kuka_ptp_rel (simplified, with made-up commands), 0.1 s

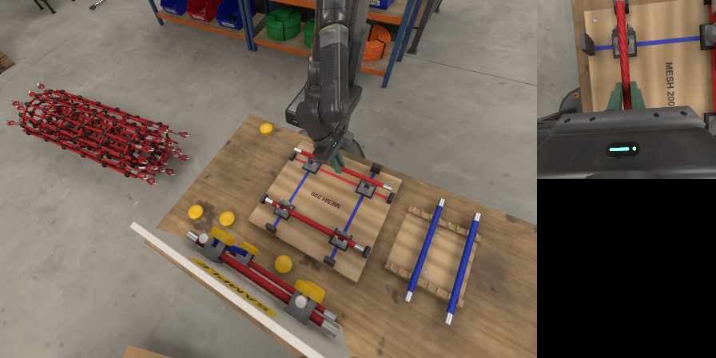R joints -30 23 100 34 48 -82, 415 247 80, -1 47 -88, 100 1 0, 14. Torso joints 372. Base. Camera 887 381 817, -37 -37 -85, -54 83 -12

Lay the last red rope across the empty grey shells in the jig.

PTP_REL {A1 -0.06, A2 0.54, A3 0.08, A4 0.32, A5 -0.54, A6 -0.42}
GRIP(0.0)
